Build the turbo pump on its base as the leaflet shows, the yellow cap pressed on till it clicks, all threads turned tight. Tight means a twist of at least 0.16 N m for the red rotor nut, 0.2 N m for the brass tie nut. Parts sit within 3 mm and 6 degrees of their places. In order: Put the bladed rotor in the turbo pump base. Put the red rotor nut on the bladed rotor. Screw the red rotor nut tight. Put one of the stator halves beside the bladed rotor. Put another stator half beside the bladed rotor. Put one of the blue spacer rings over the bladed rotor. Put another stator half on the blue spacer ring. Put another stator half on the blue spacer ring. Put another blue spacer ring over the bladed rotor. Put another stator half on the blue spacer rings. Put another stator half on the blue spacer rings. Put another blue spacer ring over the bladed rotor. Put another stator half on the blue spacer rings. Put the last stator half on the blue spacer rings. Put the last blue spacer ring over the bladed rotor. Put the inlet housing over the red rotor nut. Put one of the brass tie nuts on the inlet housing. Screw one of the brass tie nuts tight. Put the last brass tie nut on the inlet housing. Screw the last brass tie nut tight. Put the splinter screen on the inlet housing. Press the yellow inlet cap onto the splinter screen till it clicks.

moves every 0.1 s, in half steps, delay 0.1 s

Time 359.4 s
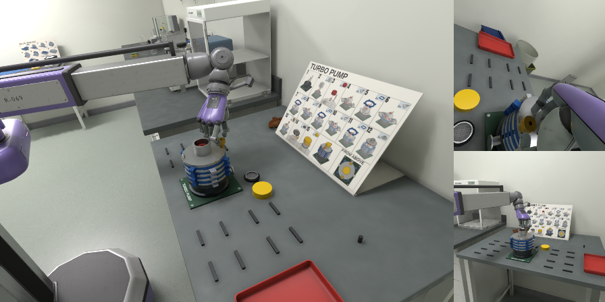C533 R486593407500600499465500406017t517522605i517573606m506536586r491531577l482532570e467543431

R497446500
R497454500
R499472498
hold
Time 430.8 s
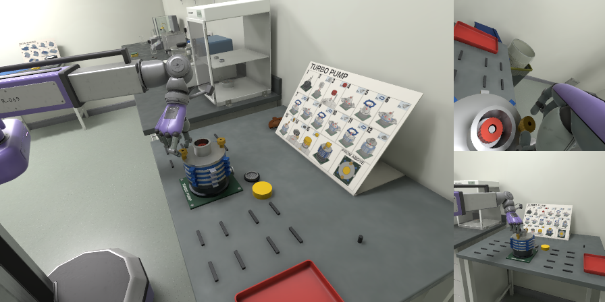C533 R459593396500600499472499404014t518524605i517573606m507534576r492529568l483530560e438543422

R498498501500480500500m499502507r500501503
R498498501500442500500m500501506r500501503l500502505
R497498500500410500500m500501503r500501503l500502504
R497498500500398500500m500501502r500501503l500501502
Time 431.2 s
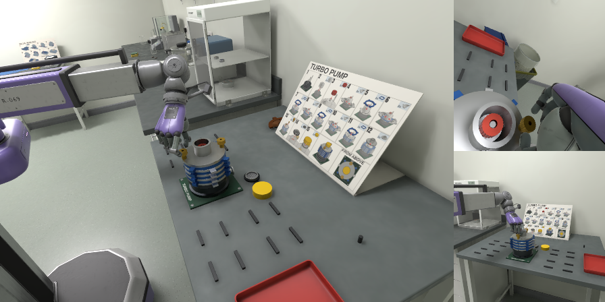C533 R459593396500600500487500401017t517522604i517573605m506536585r492531574l482531567e434543422

R499498498502398499500l500501502
R499498498502396499500
R497498500500396497500
R497498500500398497500
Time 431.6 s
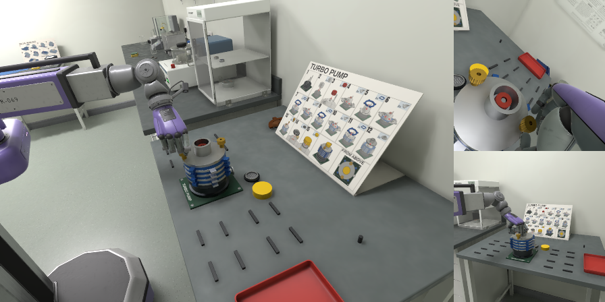C533 R459593396499600500553501415017t517522604i517573605m506536586r492532577l481532570e416543416

R498500497500418497500t500503500i500497500
R501500494500454497500t500507500i501493500
R501502494t500510500i501490500
R500502497t500510500i501489499
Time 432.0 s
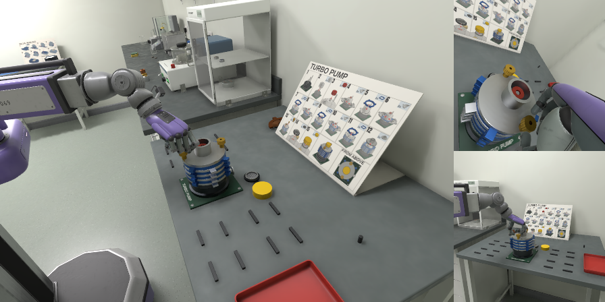C533 R459593396500600499589500455013t517525604i517570605m506536586r492532578l481533570e408543406

R500500500500502500500t500507500i501495499
Rt500500498i501496497l501500500
R500502500501502502500t501509493i503486491m500498497r500499496l501499498
Rt502513491i503484489m500498496l502499496
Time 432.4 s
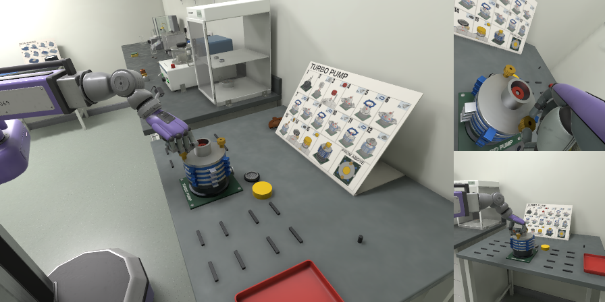C533 R459593396500600499589500455005t517530605i518564605m506537586r492532578l482532570e408544406

Rt501511495i502489495m500498496r500499496
Rt501514493i501486493m500498496r500499496l501499496
Rt501515492m500498496r500499496l501499496
R499502498500504500500i500485492m500499496r500499496
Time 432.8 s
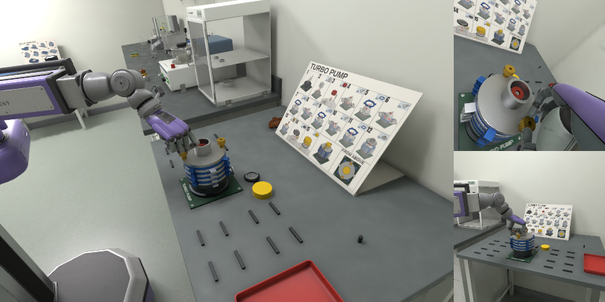C533 R459593396500600500589500454003t517530605i521562603m506534582r492531573l483531566e408543406

R499502498500516500500t503516491m500499496r500499496l501500497
R500504500500530500500t503516490i500484491r500499496
R499504498500540500500i500483490m500500497r500500496
R498504497498542501500t505517489m500500497l501500499
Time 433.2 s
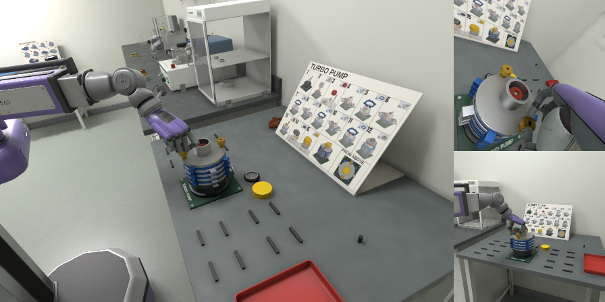C533 R459593396500600500585500447002t516531605i521563604m506533577r492529569l483530561e409543408

R498504497500544500500
R499504498500544500500t505519487i504482489m500500498r499500497
R500504500501542502500
R500504500500542503500t505520486i504481488m500500498r499500497l501501499
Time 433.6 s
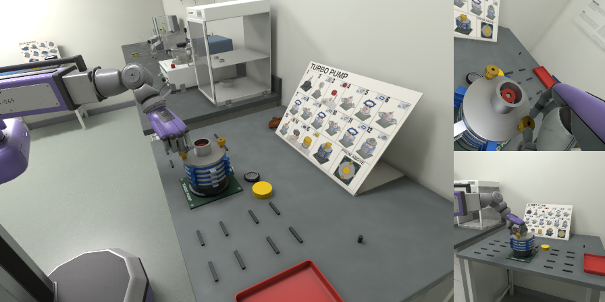C533 R459593396501600500566500425002t516531605i518563604m506533574r492529567l483530560e412543413

R497506500500544503500
R497506500500542500500t507521485i504480487r500500497l501500500
R497506500500534500500
R497506500500524500500t508522484i504478486m501500499l501500500
